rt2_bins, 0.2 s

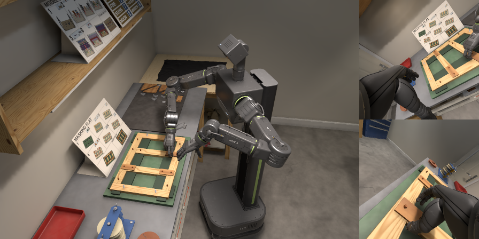R 451 46 61, -2 2 -100, 43 90 1, 48, tips 13 9 105, 20 70 106, 5 70 106, -9 34 53, -19 34 48. L 421 332 284, 0 0 -100, -96 26 0, 81, tips 13 10 103, 18 -89 104, 3 -90 105, -11 -90 102, -24 -88 86. Base. Camera 677 1287 1243, -18 -78 -60, -97 24 -3

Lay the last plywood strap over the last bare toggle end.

0 128 111 153 125 126 117 104 128 128 128 128 128 128 128 128 128 128 128 129 128 128 128 128 128 128 128 128 128 0 128 128 128 128 128 128 128 128 128 128 128 128 128 128 128 128 128 128
